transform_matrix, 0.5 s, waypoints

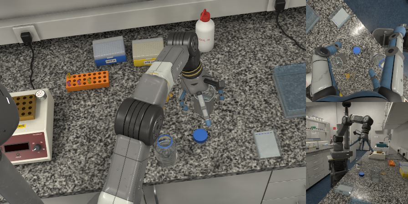R 482 79 232, 3 -28 -96, -73 65 -21, 94, tips 0 -54 123, 93 0 111, 0 53 123, -93 0 111. Camera -98 -324 1283, 39 41 -83, 64 -77 -8
matrix: -0.679 -0.733 0.031 0.482 -0.711 0.647 -0.275 0.079 0.182 -0.209 -0.961 0.232; gripper: 0.094; thumb: 0.000 -0.054 0.123; index: 0.093 0.000 0.111; middle: 0.000 0.053 0.123; ring: -0.093 0.000 0.111

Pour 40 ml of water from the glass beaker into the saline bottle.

matrix: -0.038 -0.945 0.325 0.523 -0.850 -0.140 -0.508 0.133 0.525 -0.296 -0.798 0.191; index: 0.096 0.000 0.109; middle: 0.000 0.054 0.123; ring: -0.096 0.000 0.109
